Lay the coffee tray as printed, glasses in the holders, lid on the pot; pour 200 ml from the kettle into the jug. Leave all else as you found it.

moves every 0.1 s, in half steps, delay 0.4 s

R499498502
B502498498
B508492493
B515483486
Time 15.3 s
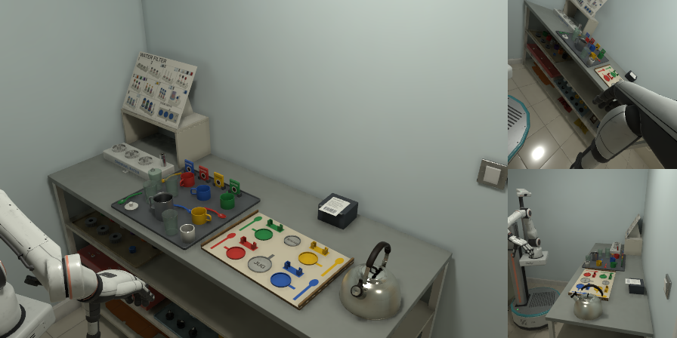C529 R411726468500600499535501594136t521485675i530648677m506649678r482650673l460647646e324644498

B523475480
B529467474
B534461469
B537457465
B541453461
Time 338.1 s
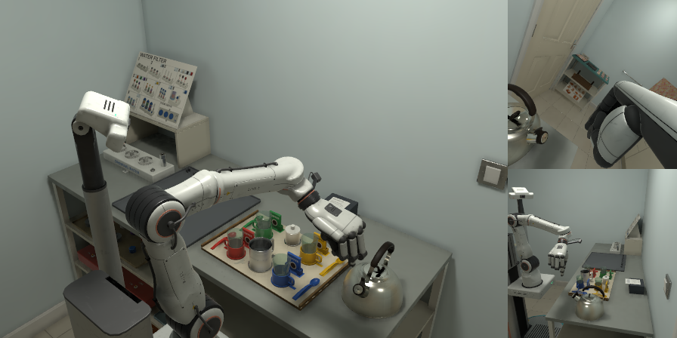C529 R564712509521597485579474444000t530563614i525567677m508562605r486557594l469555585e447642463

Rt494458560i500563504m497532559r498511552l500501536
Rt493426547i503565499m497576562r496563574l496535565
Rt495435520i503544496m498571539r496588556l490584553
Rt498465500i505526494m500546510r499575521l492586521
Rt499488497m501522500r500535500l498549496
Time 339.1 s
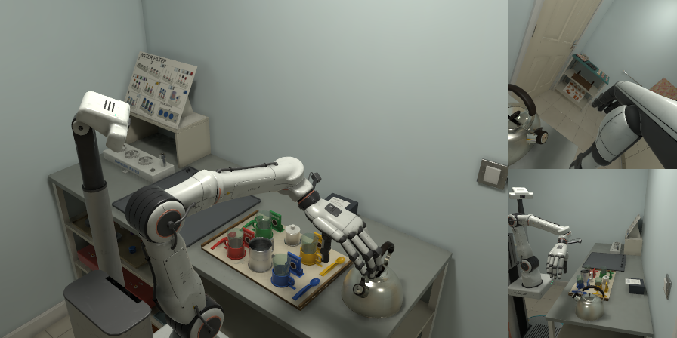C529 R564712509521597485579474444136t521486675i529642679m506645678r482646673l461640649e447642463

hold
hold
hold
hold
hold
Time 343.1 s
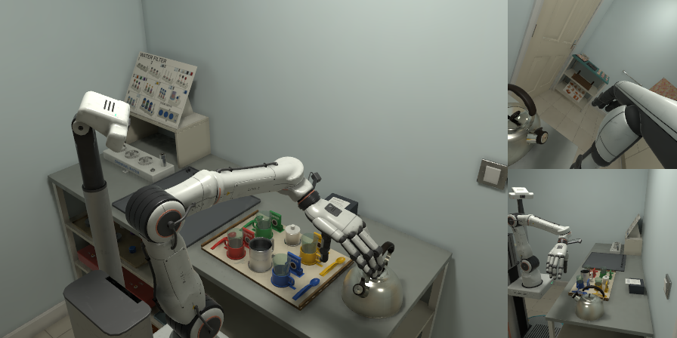C529 R564712509521597485579474444136t521485675i529642679m506649678r482650672l460647646e447642463

hold
hold
hold
hold
hold
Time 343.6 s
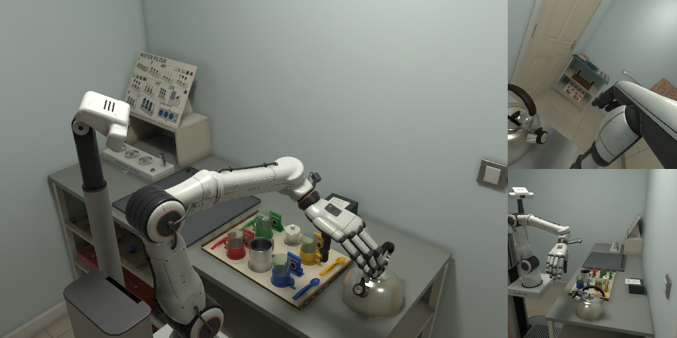C529 R564712509521597485579474444136t521485675i529642679m506649678r482650672l460647646e447642463

hold
hold
hold
hold
hold
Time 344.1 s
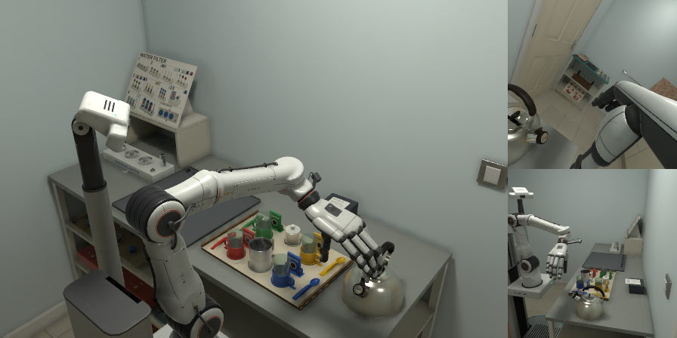C529 R564712509521597485579474444136t521485675i529642679m506649678r482650672l460647646e447642463

hold
hold
hold
hold
hold
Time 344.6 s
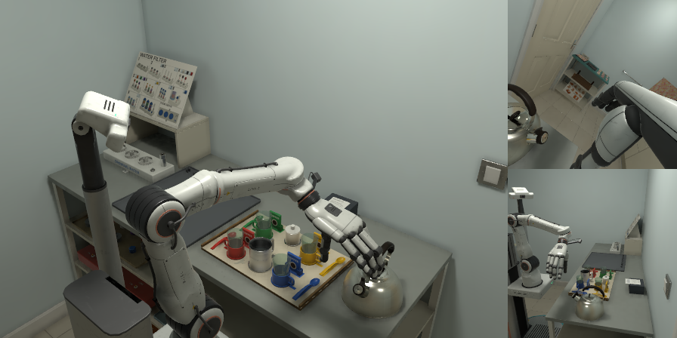C529 R564712509521597485579474444136t521485675i529642679m506649678r482650672l460647646e447642463

hold
hold
hold
hold
hold
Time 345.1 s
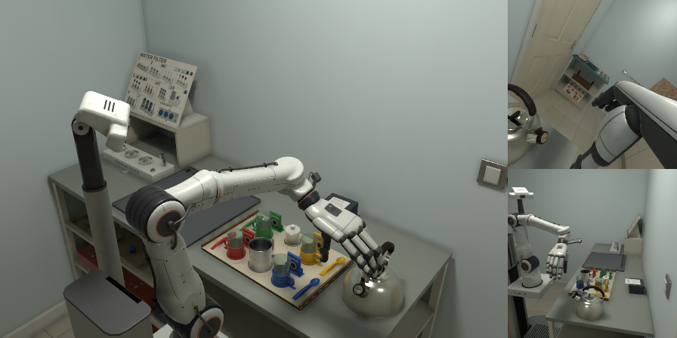C529 R564712509521597485579474444136t521485675i529642679m506649678r482650672l460647646e447642463

hold
hold
hold
hold
hold
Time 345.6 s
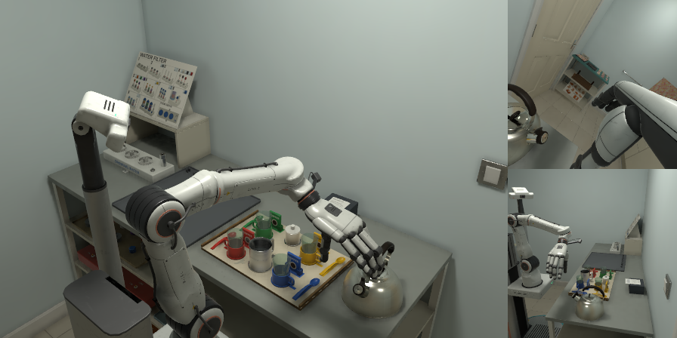C529 R564712509521597485579474444136t521485675i529642679m506649678r482650672l460647646e447642463

hold
hold
hold
hold
hold
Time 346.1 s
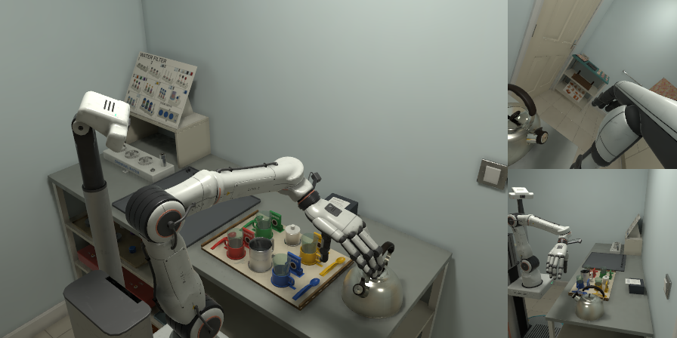C529 R564712509521597485579474444136t521485675i529642679m506649678r482650672l460647646e447642463

hold
hold
hold
hold
hold
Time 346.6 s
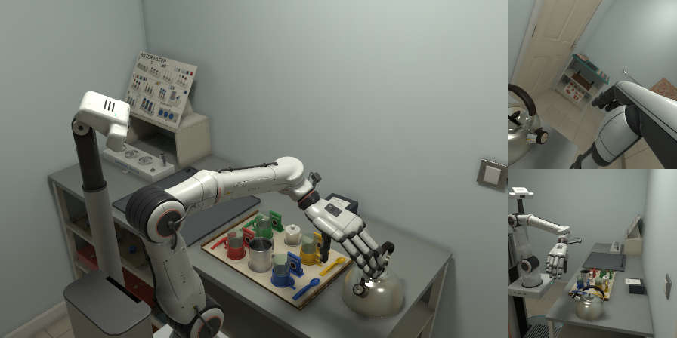C529 R564712509521597485579474444136t521485675i529642679m506649678r482650672l460647646e447642463

hold
hold
hold
hold
hold
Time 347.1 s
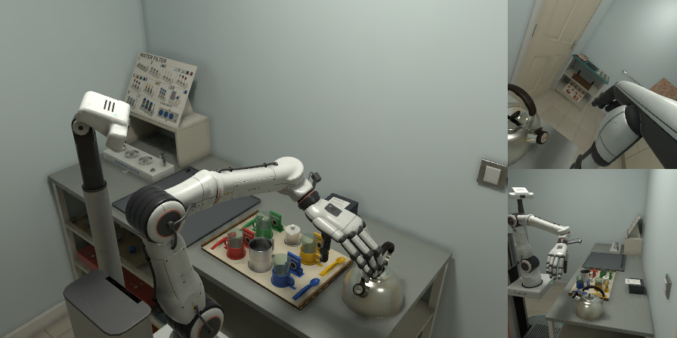C529 R564712509521597485579474444136t521485675i529642679m506649678r482650672l460647646e447642463

hold
hold
hold
hold
hold
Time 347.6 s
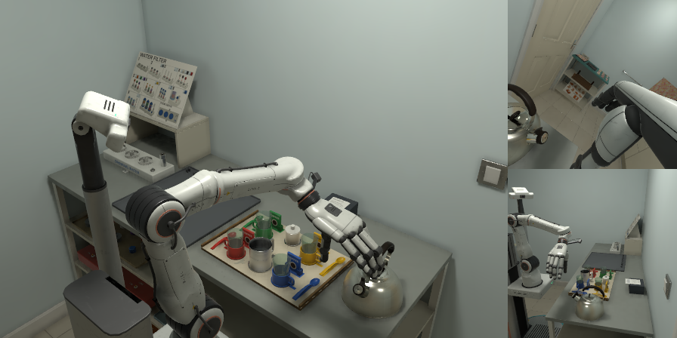C529 R564712509521597485579474444136t521485675i529642679m506649678r482650672l460647646e447642463

hold
hold
hold
hold
hold
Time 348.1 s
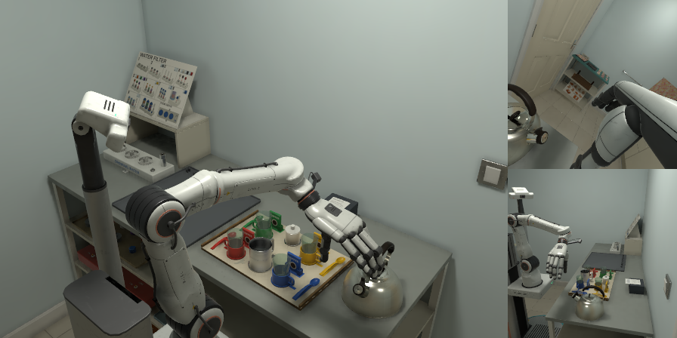C529 R564712509521597485579474444136t521485675i529642679m506649678r482650672l460647646e447642463

hold
hold
hold
hold
hold
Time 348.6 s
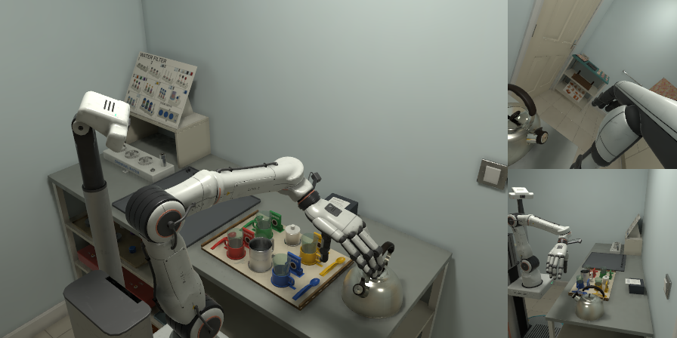C529 R564712509521597485579474444136t521485675i529642679m506649678r482650672l460647646e447642463

hold
hold
hold
hold
hold
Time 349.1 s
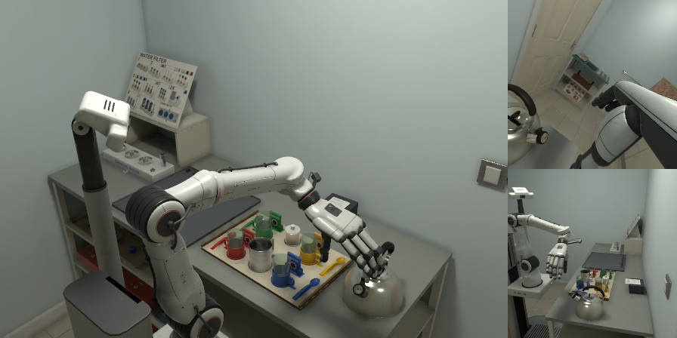C529 R564712509521597485579474444136t521485675i529642679m506649678r482650672l460647646e447642463

hold
hold
hold
hold
hold
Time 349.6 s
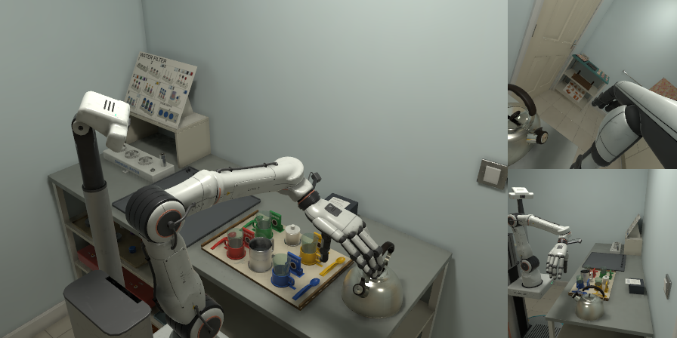C529 R564712509521597485579474444136t521485675i529642679m506649678r482650672l460647646e447642463

hold
hold
hold
hold
hold
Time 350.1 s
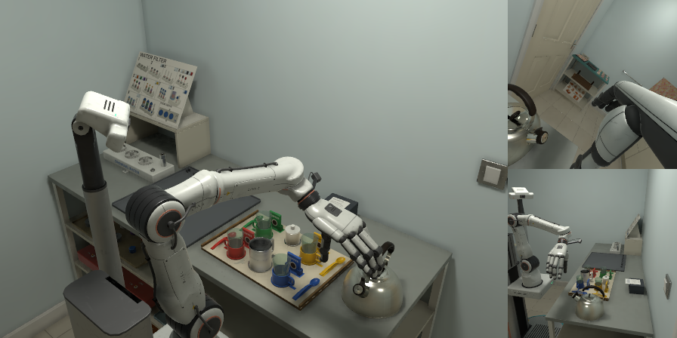C529 R564712509521597485579474444136t521485675i529642679m506649678r482650672l460647646e447642463

hold
hold
hold
hold
hold
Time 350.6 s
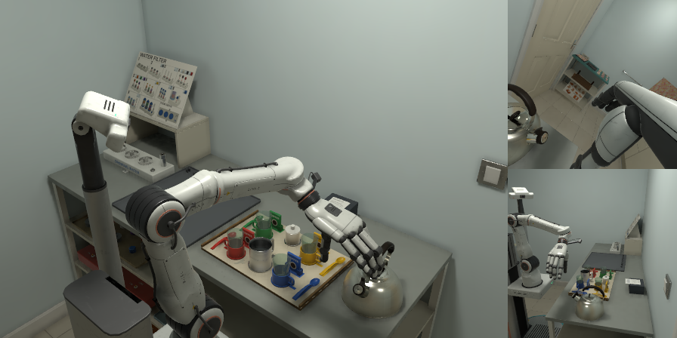C529 R564712509521597485579474444136t521485675i529642679m506649678r482650672l460647646e447642463

hold
hold
hold
hold
hold
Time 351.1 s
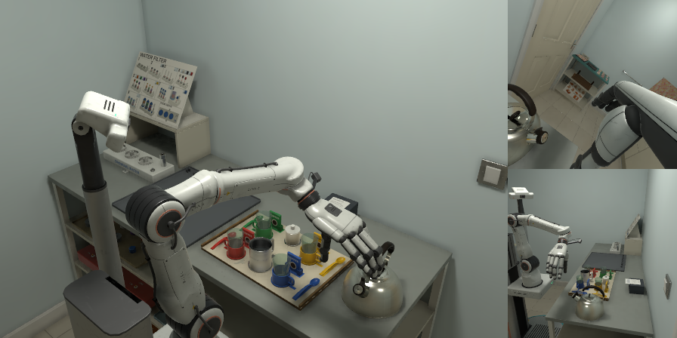C529 R564712509521597485579474444136t521485675i529642679m506649678r482650672l460647646e447642463

hold
hold
hold
hold
hold
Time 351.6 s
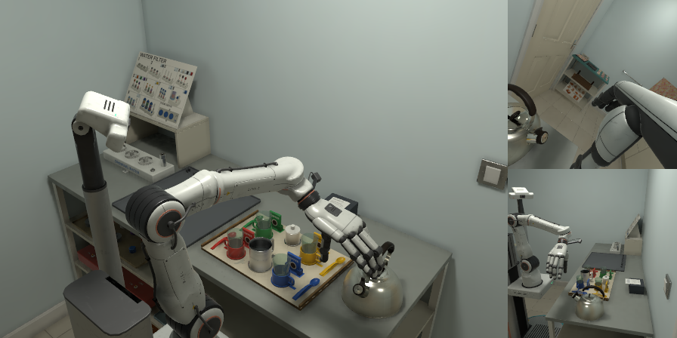C529 R564712509521597485579474444136t521485675i529642679m506649678r482650672l460647646e447642463

hold
hold
hold
hold
hold
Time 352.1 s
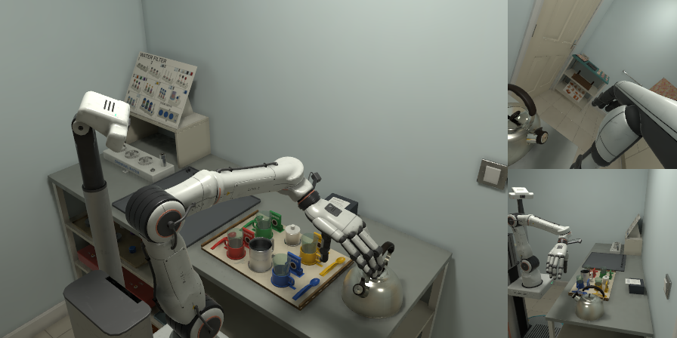C529 R564712509521597485579474444136t521485675i529642679m506649678r482650672l460647646e447642463

hold
hold
hold
hold
hold
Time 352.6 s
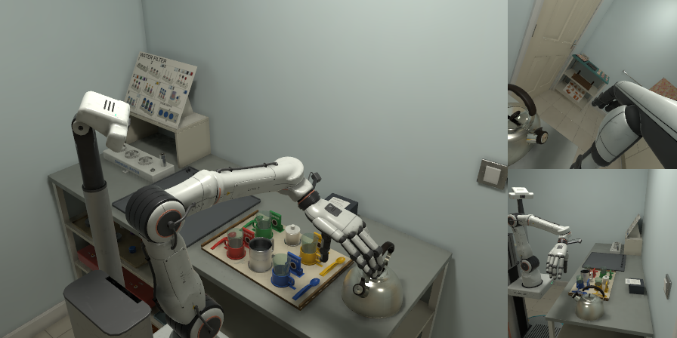C529 R564712509521597485579474444136t521485675i529642679m506649678r482650672l460647646e447642463

hold
hold
hold
hold
hold
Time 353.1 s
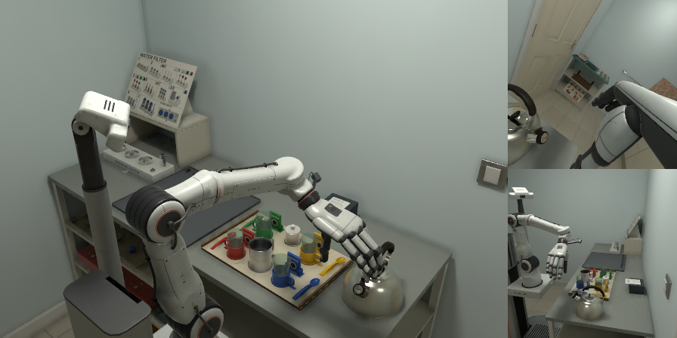C529 R564712509521597485579474444136t521485675i529642679m506649678r482650672l460647646e447642463

hold
hold
hold
hold
hold
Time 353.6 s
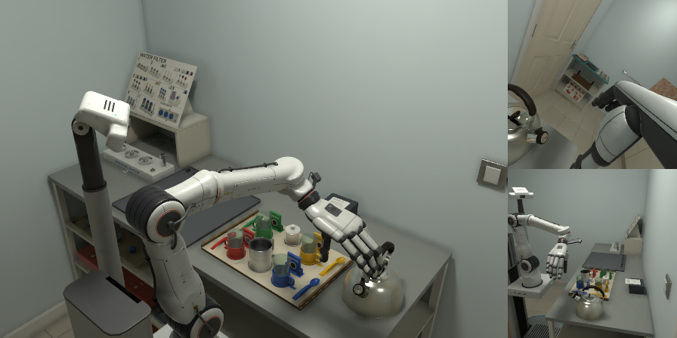C529 R564712509521597485579474444136t521485675i529642679m506649678r482650672l460647646e447642463

hold
hold
hold
hold
hold
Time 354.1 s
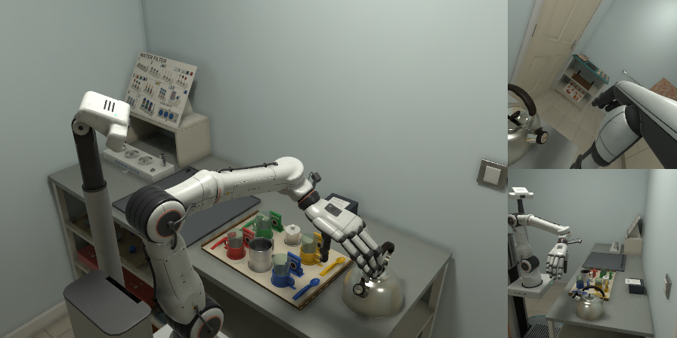C529 R564712509521597485579474444136t521485675i529642679m506649678r482650672l460647646e447642463

hold
hold
hold
hold
hold
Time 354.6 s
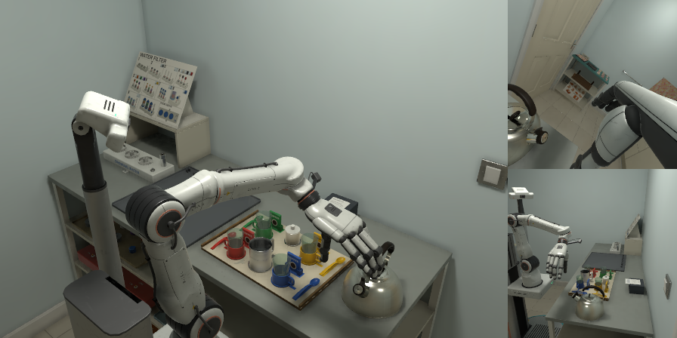C529 R564712509521597485579474444136t521485675i529642679m506649678r482650672l460647646e447642463

hold
hold
hold
hold
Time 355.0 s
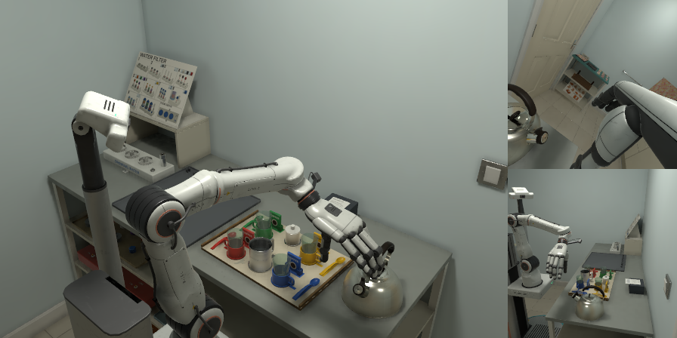C529 R564712509521597485579474444136t521485675i529642679m506649678r482650672l460647646e447642463

hold
hold
hold
hold
hold
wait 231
done
